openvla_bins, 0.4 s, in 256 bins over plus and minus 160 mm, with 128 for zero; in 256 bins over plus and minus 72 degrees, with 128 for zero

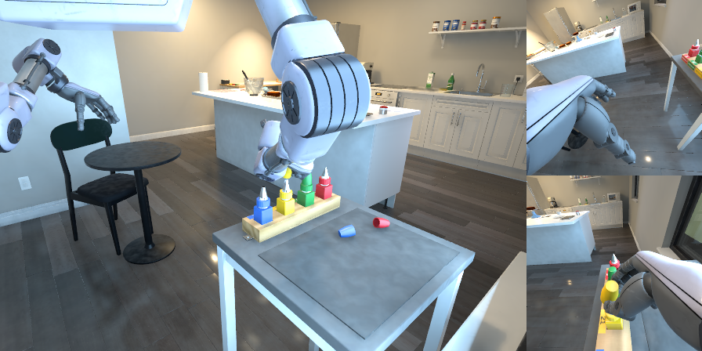R 74 -13 904, -25 50 83, 92 -14 37, 23, tips 14 26 124, 22 66 125, 5 63 125, -12 43 56, -28 40 51. L -524 -167 969, 29 93 23, -49 35 -80, 96, tips 15 12 123, 26 -105 124, 5 -106 125, -16 -106 122, -40 -102 103. Base. Camera 1347, 1 -93 -37

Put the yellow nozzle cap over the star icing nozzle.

128 129 129 109 132 118 22 128 128 128 128 128 128 128 128 128 128 128 128 128 128 128 128 128 128 128 128 128 255 128 128 128 128 128 128 128 128 128 128 128 128 128 128 128 128 128 128
